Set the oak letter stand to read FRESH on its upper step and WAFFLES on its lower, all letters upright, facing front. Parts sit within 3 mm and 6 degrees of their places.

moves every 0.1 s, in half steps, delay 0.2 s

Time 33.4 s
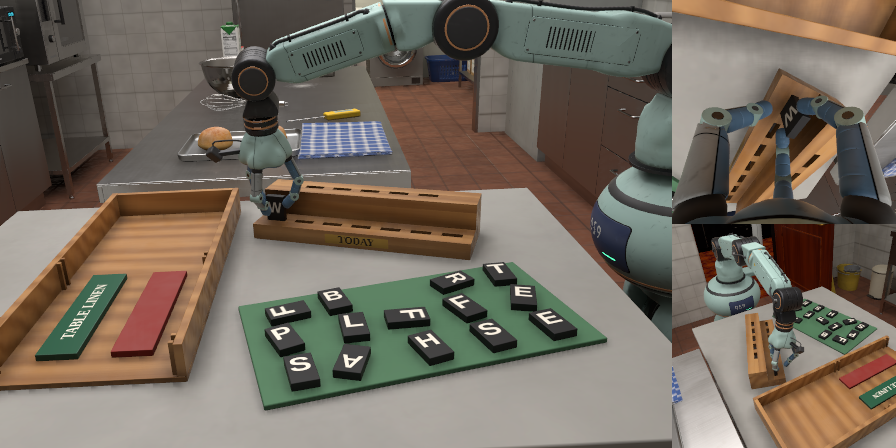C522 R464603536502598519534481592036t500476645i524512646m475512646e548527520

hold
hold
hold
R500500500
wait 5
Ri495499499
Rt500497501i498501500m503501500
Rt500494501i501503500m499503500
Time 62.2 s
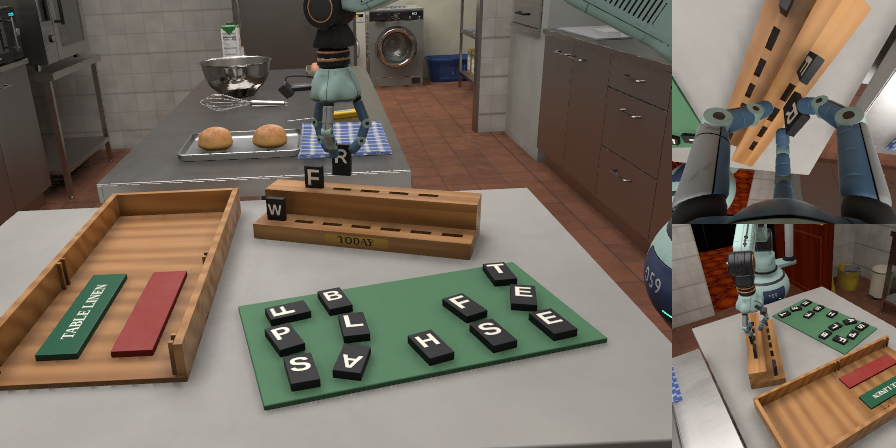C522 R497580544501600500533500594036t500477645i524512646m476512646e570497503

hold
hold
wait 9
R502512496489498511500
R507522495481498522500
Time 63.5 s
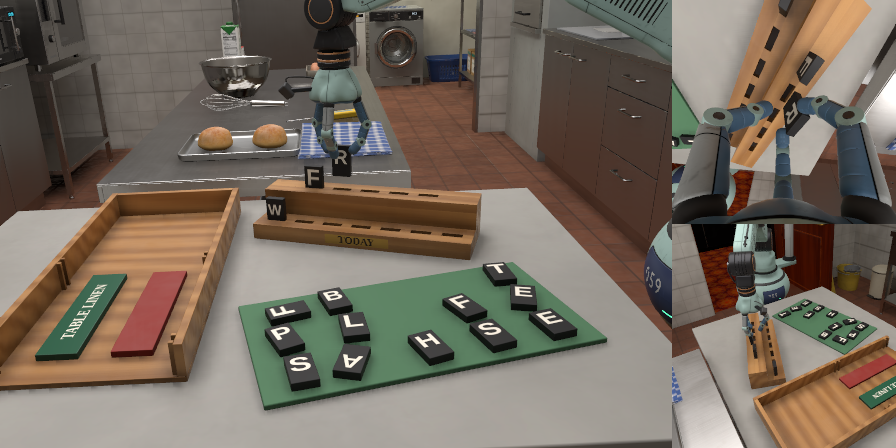C522 R497580544501600500533500594036t500477645i524512646m476512646e570497503

R510520501481498522500
R509514507484498514500
R503510506491500507500
R500508504
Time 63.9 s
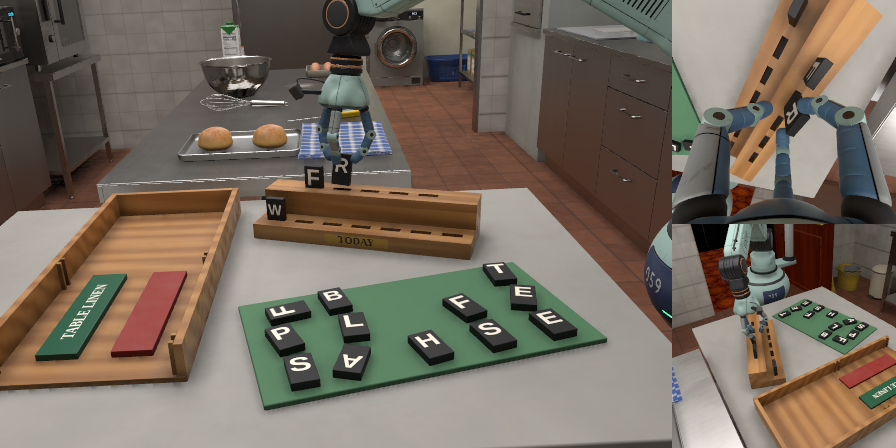C522 R498584544487598487530516594036t500477645i524512646m476512646e574494506

R502504502
R504504502
R504504502502500498500
R502504498507500493500
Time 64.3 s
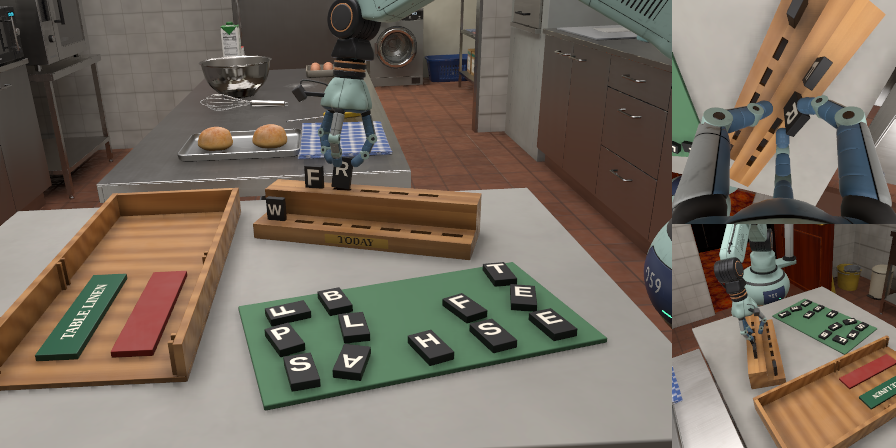C522 R498585545486598486530518594036t500477645i524512646m476512646e574494507

R497506490518500486500
R490510483525502481500
R486512482524502483500
R488512486520500486500
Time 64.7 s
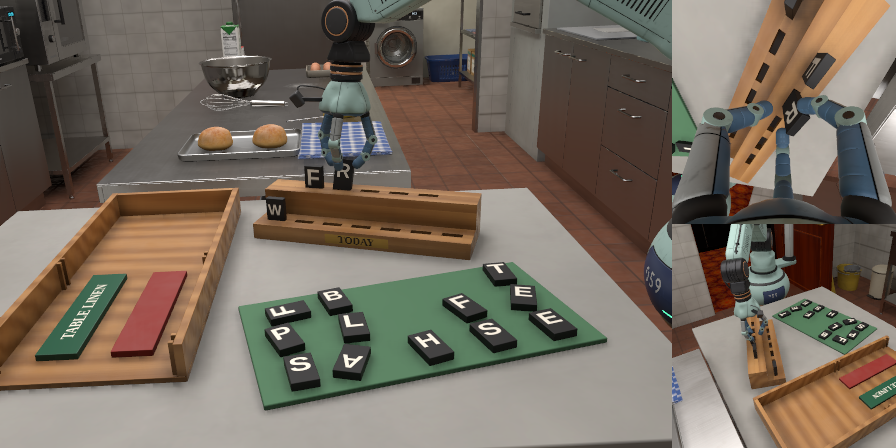C522 R498587543495600497532505595035t500477645i524512646m476512646e571495503

R493512491513500492500
R497510494507500495500
R498506498
R498502500
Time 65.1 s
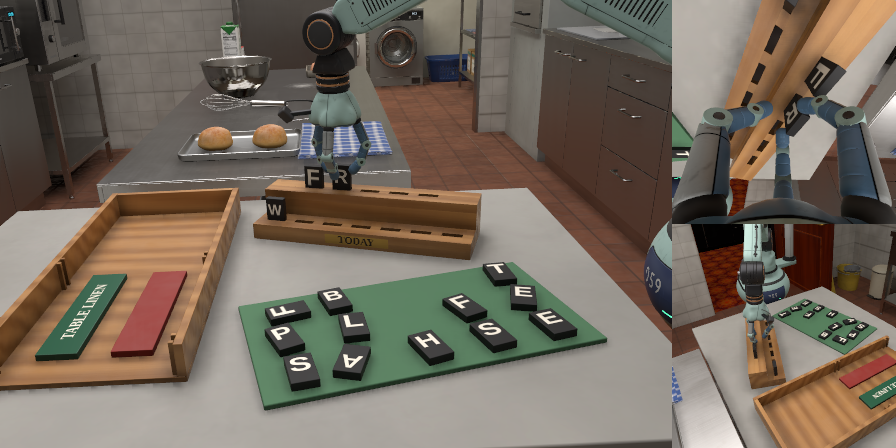C522 R497590541503600507532492594035t500477645i524511646m476512646e568498499

hold
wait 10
R500498500
R502496500t500498500i496500499m504500499
R502494498t500495501i500502500m500502500
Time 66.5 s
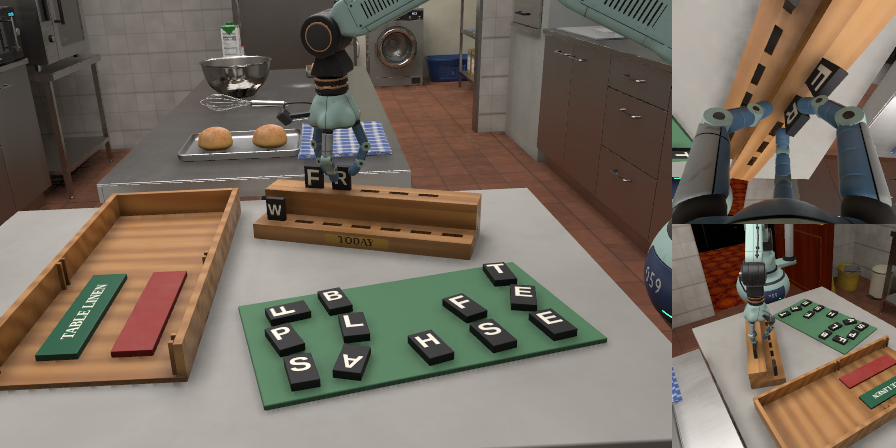C522 R496590541503600507532492594035t500477645i524512646m476512646e567499499

R502492498t500493501i503504500m497504500
Rt500494501i503504501m497504501
Ri502503501m497503501
hold
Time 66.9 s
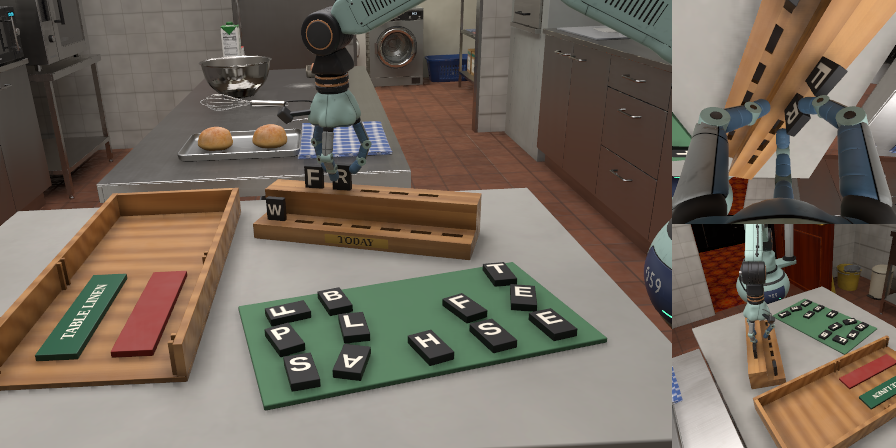C522 R497589541503600507532492594041t500472646i526513646m475513646e568498499

Rt500499500
Rm500500499
R500494500
R500488500
R500480500
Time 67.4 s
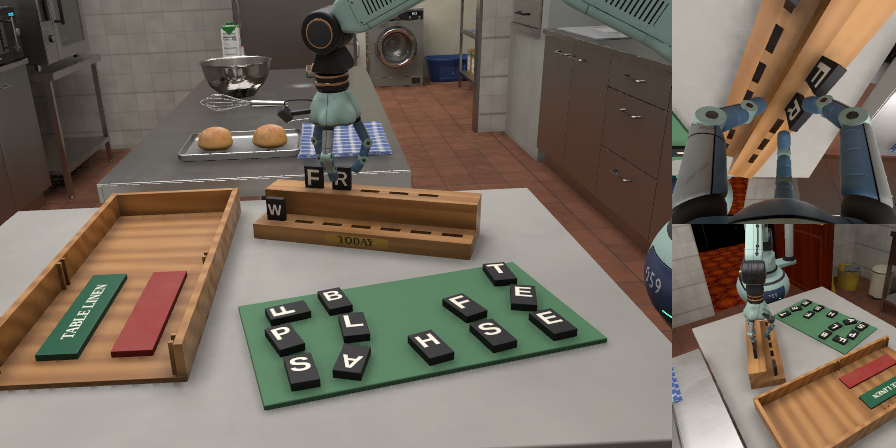C522 R497588541503600507532492594048t500468646i528516647m472516647e568497499

R504472497
R517468476496496500500
R536470450492492497500
R556488422488488497500
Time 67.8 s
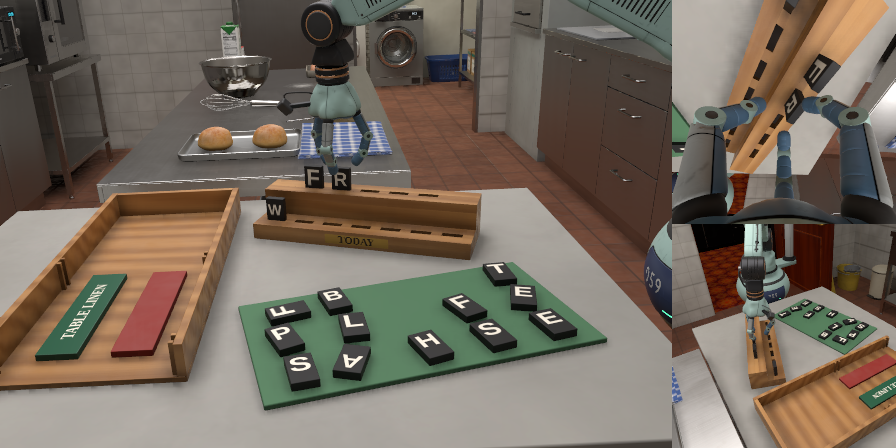C522 R497583540503600507532492595048t500468646i527516647m472516646e570493498

R568506404486486496500
R573518398484482496500
R578524395480480496500
R578526395478480495500
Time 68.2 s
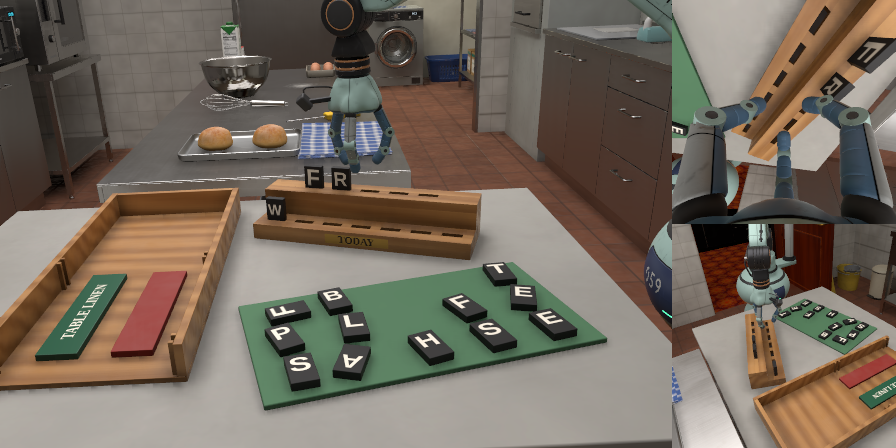C522 R510582523504600499522500597048t500468646i527516647m472516646e579479490

R575526397478478495500
R575526399476476497500
R575526399476478497500
R577526397476478499500
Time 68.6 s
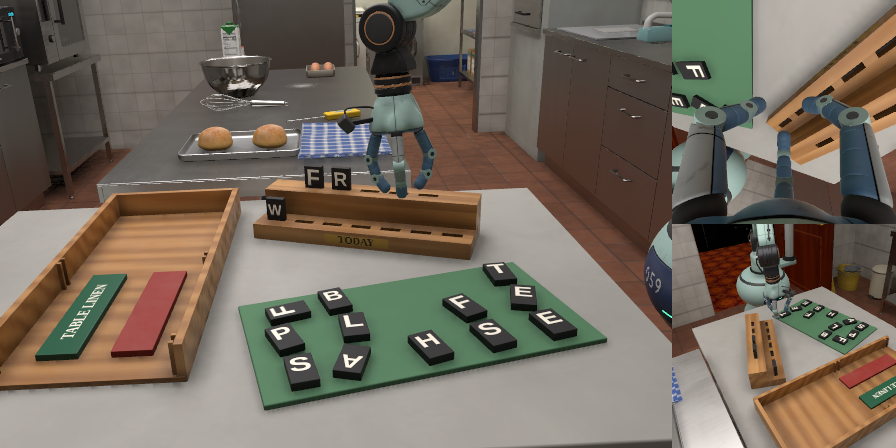C522 R527588500508599486507514599048t500468646i527516647m472516646e585471483

R577526397476478501500
R575526397476478501500
R573528396476478501500
R575528397478480501500
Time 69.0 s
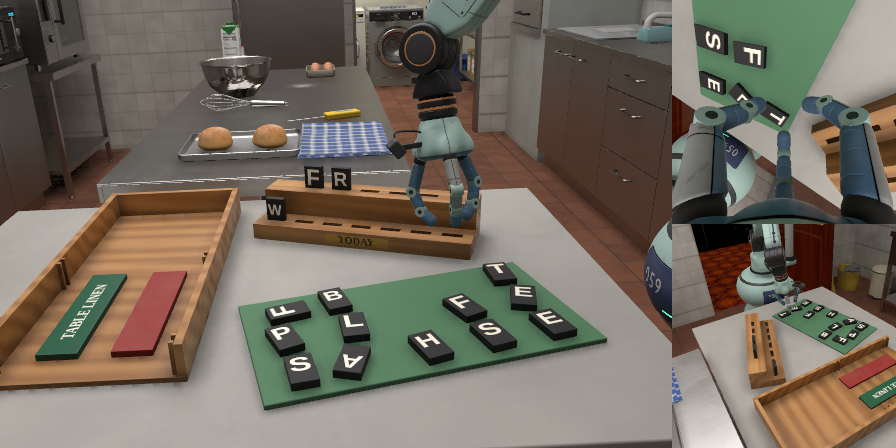C522 R543593477511595471490530595048t500468646i527516647m472516646e590467477

R575530401480484501500
R566530409482486502500
R551530428486490502500
R539532448490492503500
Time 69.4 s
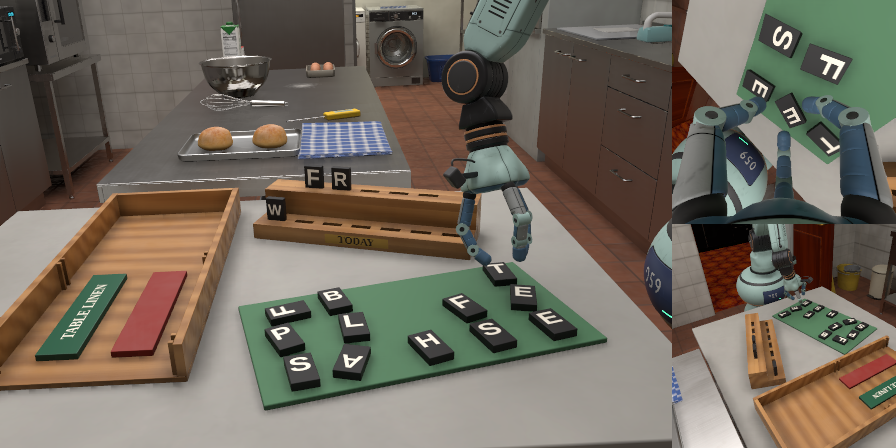C522 R559599455515590460477543587048t500468646i527516647m472516646e590466472

R524530469492496501500
R510520485
R502512496
hold
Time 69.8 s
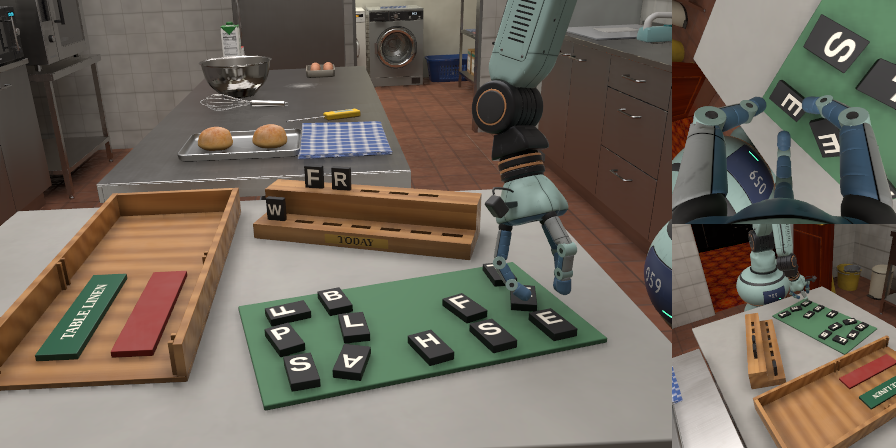C522 R567606445516588454472548583048t500468646i527516647m472516646e585469470

hold
R500500500
hold
R500502500
R498510498500502500500
R499520496500504500500
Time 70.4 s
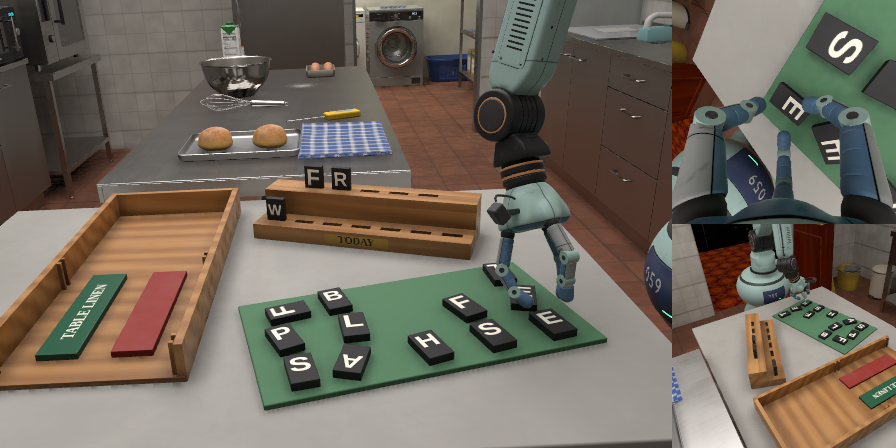C522 R567607445516587454473549583048t500468646i527516647m472516646e585470470

R498526498
R498526500
R500522500
R500514500
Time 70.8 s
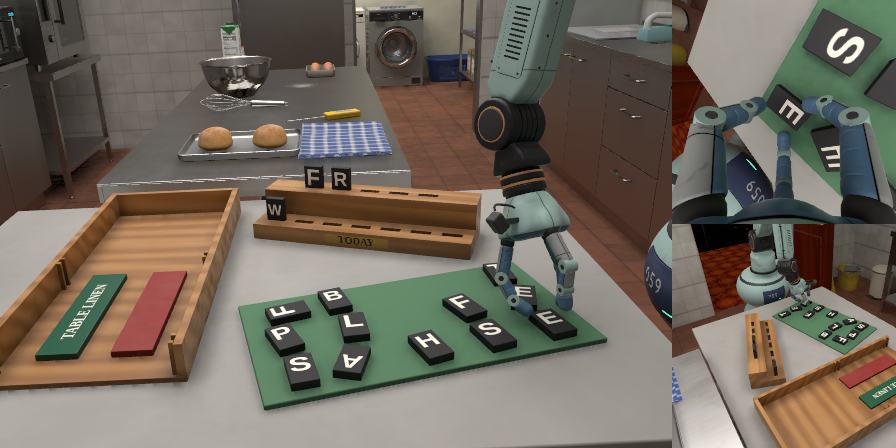C522 R566611444515587454474549583048t500468646i527516647m472516646e580474470

hold
hold
Rm500501501
R500502498500500500500
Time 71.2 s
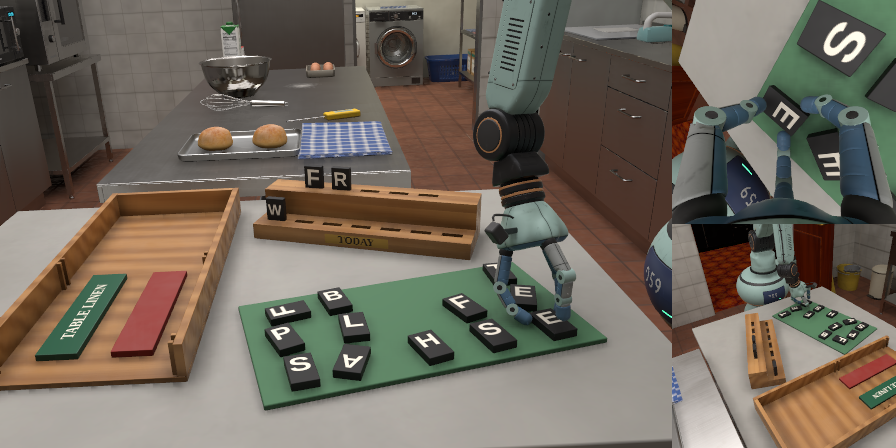C522 R566613444514588454474548583047t500468646i527515646m473515646e579475470

hold
Rt500505500i496499500m504499500
Rm504498500
R500500498t500501500i498500500m502500500
Rt500499500i499500500m501500500
hold
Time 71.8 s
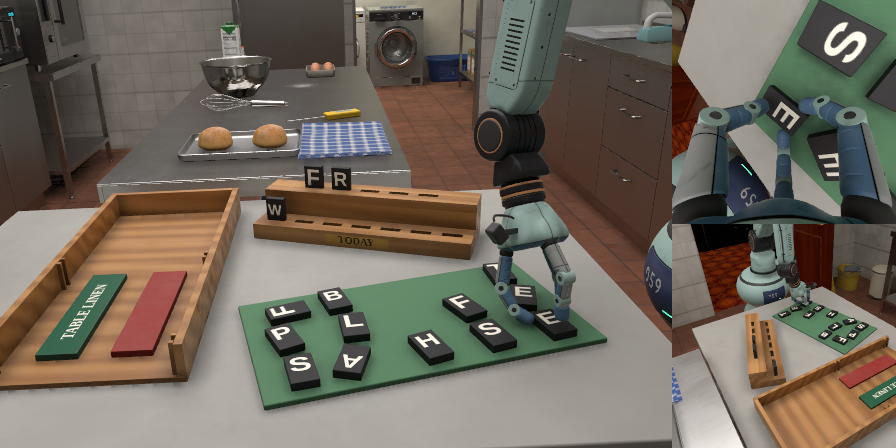C522 R566613444515588454474548584042t500472646i525514647m475514646e579475470

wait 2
R500496500
R500490500
R502480496502500500500
R503472492504500500500
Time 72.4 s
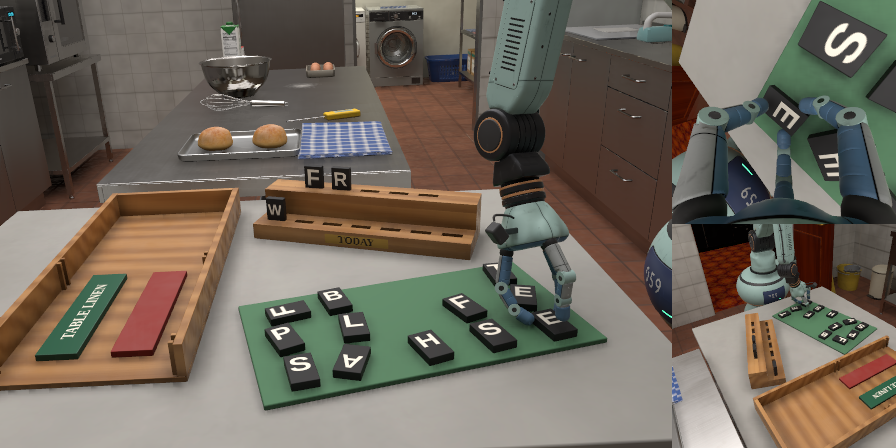C522 R566613444515587454474548583042t500471647i525514647m475514646e580474470

R502466484512500503500
R501464478521500507500
R495468473535500510500
R489474472545500512500
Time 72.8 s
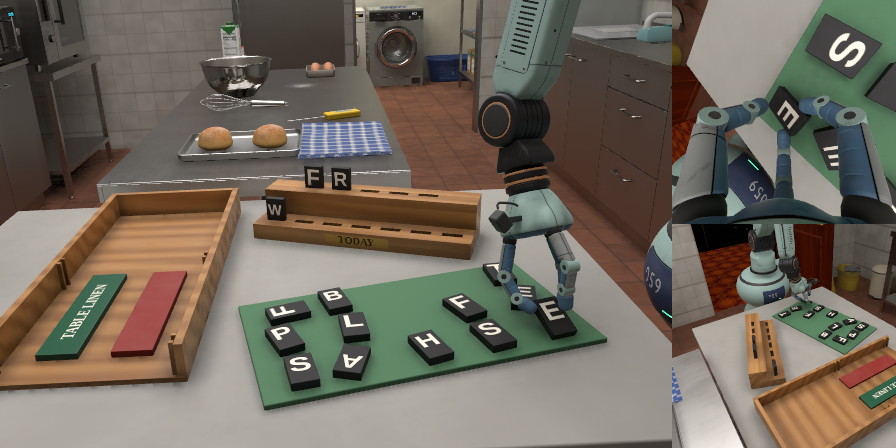C522 R567607442513591460473542587042t500471647i525514647m475514646e589467465

R491470475545500514500
R497468479537500513500
R499478490521500509500
hold
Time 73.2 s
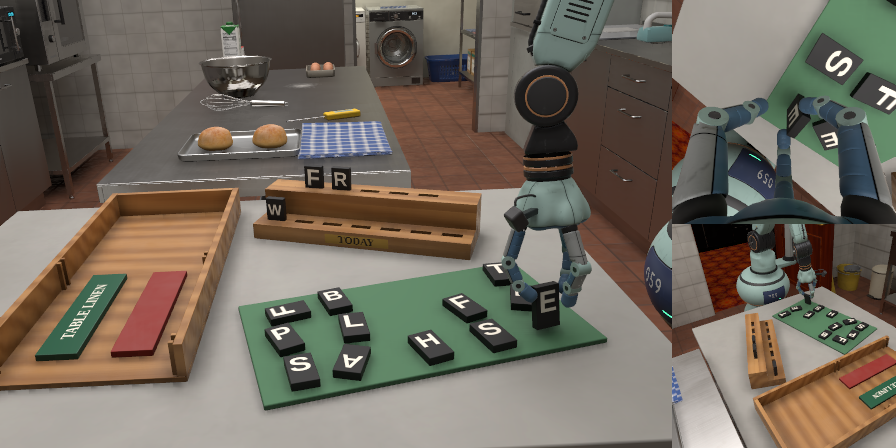C522 R565600437504599489470512595042t500471647i525514647m475514646e601460455

R500500502502500500500
hold
R500500500
hold
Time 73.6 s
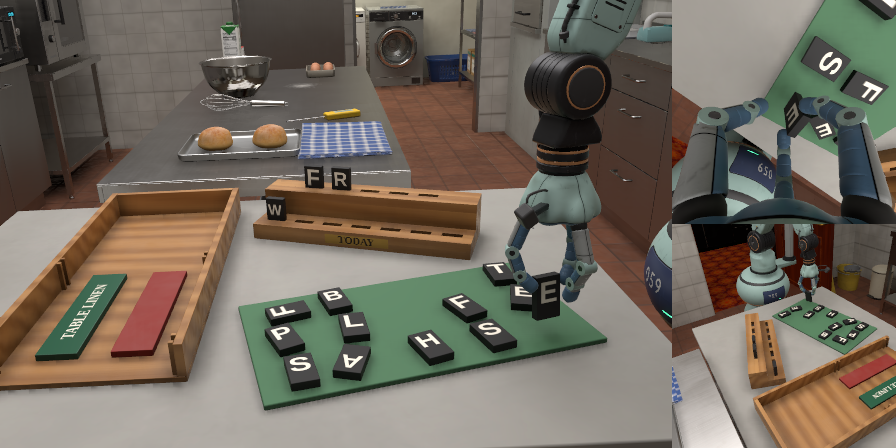C522 R565598436501600495470505595042t500471647i525514647m475514646e603459454

hold
hold
hold
R489494525500504500500t500502499i497499499m503499499
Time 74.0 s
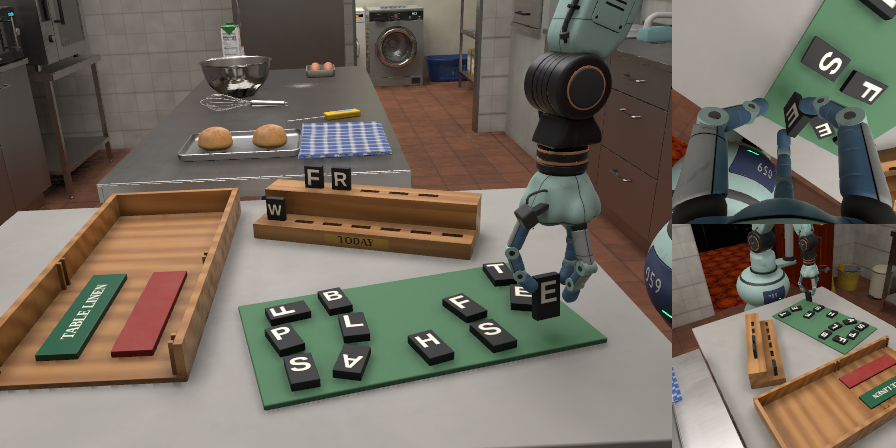C522 R565598436502600495470505595042t500471647i525514647m475514646e603460454

R473488551500508500500t500504499i495498498m505497498
R460484576500510500500t500504499i494497498m506497498
R450480595502514500500
R444476606504518499500
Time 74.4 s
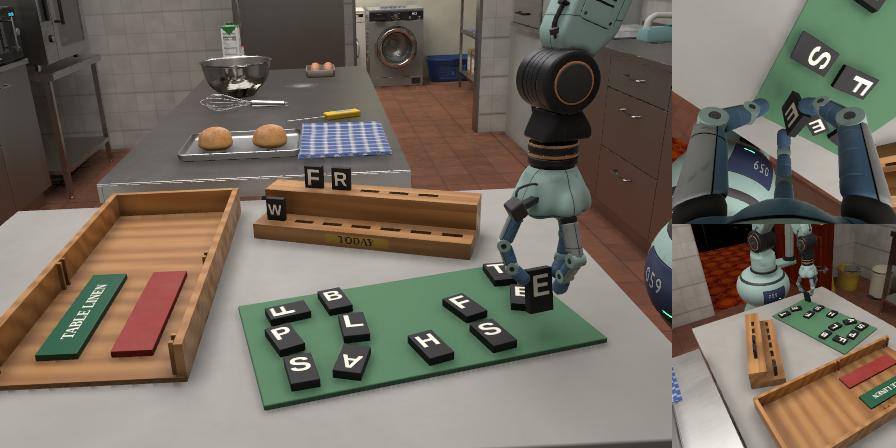C522 R561597444501600495473505596039t500474646i524513646m475513646e602459459

R442476610504520499500
R442476612504520500500
R441476614504522500500
R439474615504524499500
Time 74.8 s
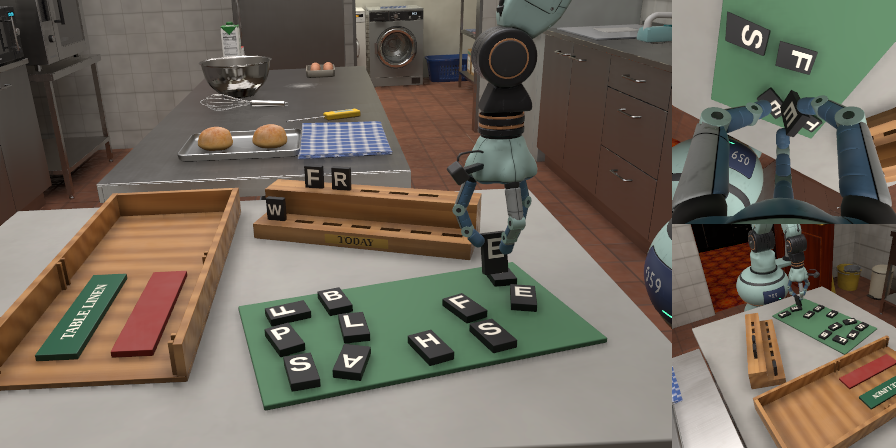C522 R549592467502600496487505599037t500475645i524512646m476512646e600460468

R437474615504524499500
R439474613504524500500
R441476614504524500500
R441476614504524500500
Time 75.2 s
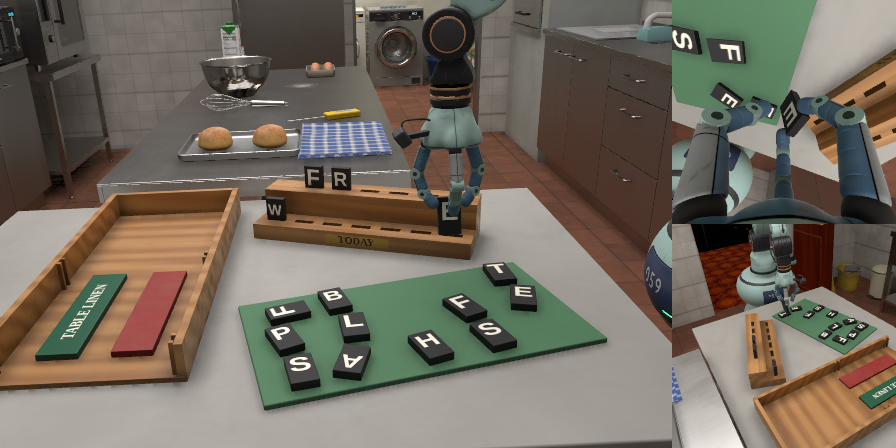C522 R536586492502600497504503600037t500475645i524512646m476512646e595464477

R439476613504522500500
R439476615504520500500
R439478613504520500500
R447484600504516500500
